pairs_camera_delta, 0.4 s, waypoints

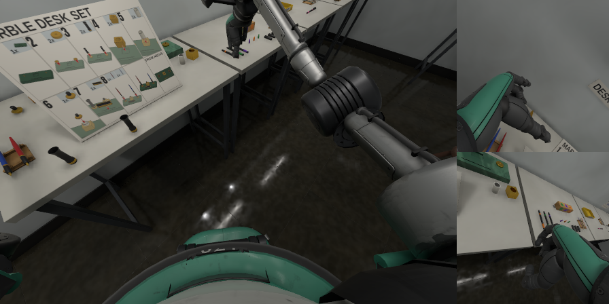R 14 -359 555, -1 53 85, -20 -83 52, 26, tips 16 19 107, 16 76 108, 6 43 75, -10 40 66, -22 39 60. L -666 -108 109, 6 -72 69, 100 2 -6, 72, tips 15 12 123, 16 -105 124, 6 -43 75, -10 -40 66, -21 -39 59. Base. Head -6 50. Camera 417, 2 -53 -85

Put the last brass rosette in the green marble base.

R: position x=+0 y=+0 z=+1 rotation rx=+0.0 ry=+0.0 rz=+0.0 grip=+1 thumb thumb_x=+0 thumb_y=+0 thumb_z=+0 index index_x=+0 index_y=+0 index_z=+0 middle middle_x=+0 middle_y=+0 middle_z=+0 ring ring_x=+0 ring_y=+0 ring_z=+0 little little_x=+0 little_y=+0 little_z=+0 | L: position x=+0 y=-1 z=+1 grip=-1 thumb thumb_x=+0 thumb_y=+0 thumb_z=+0 index index_x=+0 index_y=+0 index_z=+0 middle middle_x=+0 middle_y=+0 middle_z=+0 ring ring_x=+0 ring_y=+0 ring_z=+0 little little_x=+0 little_y=+0 little_z=+0 | base forward=-57 left=+48 turn_left=-5.9
